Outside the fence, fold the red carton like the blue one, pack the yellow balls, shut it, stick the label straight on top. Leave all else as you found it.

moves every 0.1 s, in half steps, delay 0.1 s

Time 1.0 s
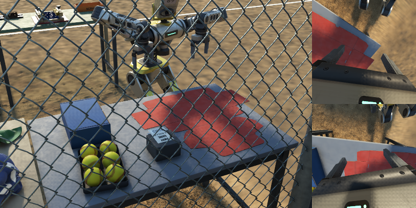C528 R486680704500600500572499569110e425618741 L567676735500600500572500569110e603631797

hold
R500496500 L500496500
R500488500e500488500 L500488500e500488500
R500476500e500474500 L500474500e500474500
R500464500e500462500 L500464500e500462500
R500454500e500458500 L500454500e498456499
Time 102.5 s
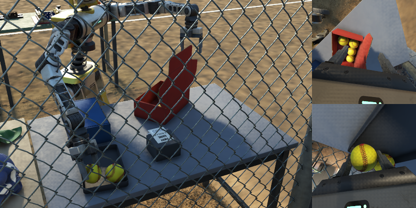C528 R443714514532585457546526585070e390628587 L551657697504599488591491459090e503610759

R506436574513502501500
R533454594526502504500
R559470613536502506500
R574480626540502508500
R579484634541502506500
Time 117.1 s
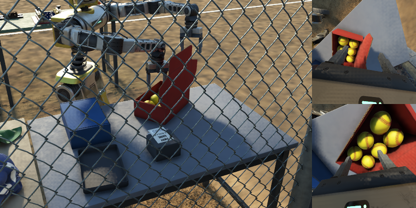C528 R504691666499600493592504540077e456621621 L551657697504599488591491459090e503610759

R467450402494440472500e403464399
R465452401494438472497e387466406
R462452402495438474500
R462452402495438474496
R464450403494438472500
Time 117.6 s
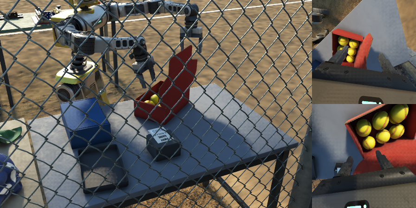C528 R494678640528596497555487583064e429613596 L551657697504599488591491459090e503610759

R465452406494438472500
R477460413494440472500
R494470426494438472506
R507482447494438474500
R515490463494438472506
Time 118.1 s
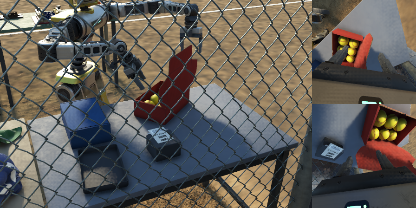C528 R489667618549586516497483599070e395616586 L551657697504599488591491459090e503610759

R521496474494438472500
R525498476492438471507
R528500479492436471500
R528502479494438472505e534508497
R525500482495444474500
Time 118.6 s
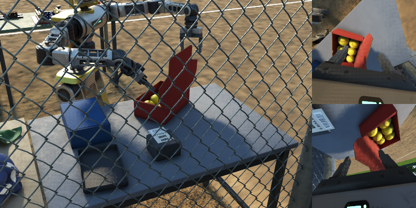C528 R495666611553573542442495581089e393620586 L551657697504599488591491459090e503610759

R521500485497452477500
R515502491496464483500
R509502493496476488500
R506500496499486493500
hold
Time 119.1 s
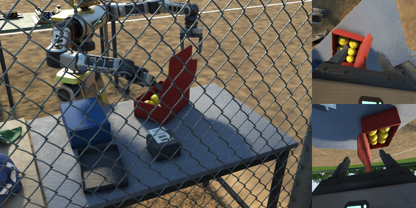C528 R500666608548566558418509557088e402622587 L551657697504599488591491459090e503610759

hold
hold
R510512513 L500520500
R522526524499500502490 L503542499499498502488
R528538533 L503556497
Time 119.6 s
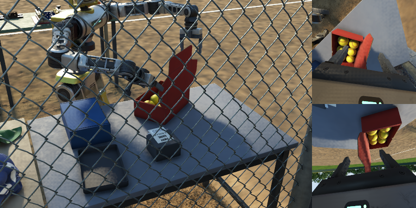C528 R501668609547566559418509556086e404623587 L551659697504599488591491459085e503610759

R529540534500500500494 L504556495500500500495
R523534529 L500548494
R517524522500500500460 L500538496500500500460
R510514513500500500460 L501520498500500500460
R502506505500500500460 L500508500500500500460
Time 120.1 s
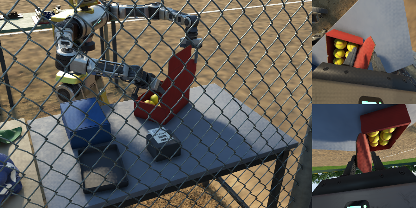C528 R507676617546566559417508556032e411626589 L552672696503599488591492459032e504617759

R500500500500500500468 L500500500500500500468
Re500494500
L500500500500500500500
R501498498500504500500 L500500500500498500500
R497498501501516498500 L495500502498486499500
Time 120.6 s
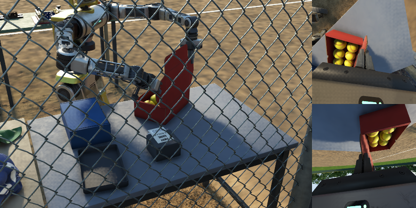C528 R507677617546566559417508555002e411626589 L552672696503599488591492459002e504618758

R491498505501528498500 L488500504497472501500
R485500511502540496500 L482502506497460501500
R483500515502548496500 L479502504496454500500
R484500517502546496500e457472493 L479502504496454500500e499494528
R488500514502540496500 L481502503496458500500
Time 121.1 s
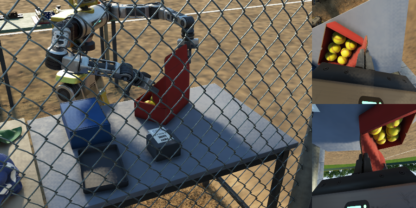C528 R504677620564564542439508579002e401624587 L548673697507599487599491489002e504618764

R490500513501534498500 L485502500497464503500
R492500514503530499500 L487500499497468503500
R494502515503530499500e492510499 L487502499497468501500e502500505
R495502517503532499500e491530501 L486502498496466500500e499496513
R495502517502534496500 L484502498496464500500e501496509
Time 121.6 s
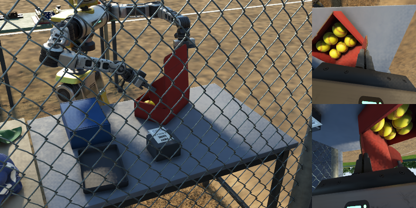C528 R502678623575562522466508594002e397620586 L544673697511598486598492520002e504617768

R496502520503540497500 L483502495495460502500e500494504
R499502523503544497500 L483502495495454502500
R500502526503550497500 L480502492495448502500
R502502527504552495500 L480502490493446501500
R504502528505552493500 L481502488493446501500
